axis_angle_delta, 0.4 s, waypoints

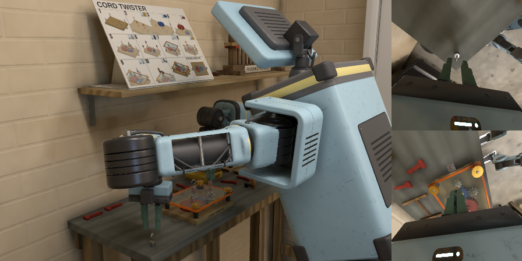R 426 -19 100, 0 0 -100, -98 18 0, 3. L 368 328 65, 0 0 -100, -86 -50 0, 23. Base. Camera -363 1039 540, 61 -76 -21, -78 -63 -1

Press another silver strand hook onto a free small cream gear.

right position: 0.0 0.0 -1.2; gripper: 0.0
base: 0.0 0.0 0.0
